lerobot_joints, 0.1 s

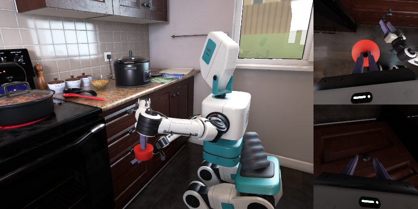R joints 50 3 -83 70 5 -53 101, 600 100 424, 72 26 -64, 5 91 42, 59. L joints 117 52 -109 113 102 -85 -114, 432 237 662, 7 1 -100, 15 -99 0, 16. Torso joints 21. Base. Camera -139 1048 1226, 48 -82 -31, -87 -50 -3
{"right_j1.pos": 50.5, "right_j2.pos": 2.5, "right_j3.pos": -83.2, "right_j4.pos": 70.2, "right_j5.pos": 5.2, "right_j6.pos": -53.0, "right_j7.pos": 101.2, "right_grip.pos": 46, "left_j1.pos": 116.8, "left_j2.pos": 52.4, "left_j3.pos": -108.7, "left_j4.pos": 112.5, "left_j5.pos": 102.3, "left_j6.pos": -85.1, "left_j7.pos": -114.1, "left_grip.pos": 13, "t1.pos": 20.8, "forward.pos": 0.0, "left.pos": 0.0, "turn_left.pos": 0.0}

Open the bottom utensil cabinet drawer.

{"right_j1.pos": 50.3, "right_j2.pos": 1.8, "right_j3.pos": -83.1, "right_j4.pos": 68.4, "right_j5.pos": 4.7, "right_j6.pos": -51.7, "right_j7.pos": 101.3, "right_grip.pos": 46, "left_j1.pos": 116.8, "left_j2.pos": 52.9, "left_j3.pos": -108.6, "left_j4.pos": 112.4, "left_j5.pos": 102.2, "left_j6.pos": -85.5, "left_j7.pos": -114.7, "left_grip.pos": 0, "t1.pos": 20.9, "forward.pos": 0.0, "left.pos": 0.0, "turn_left.pos": 0.0}
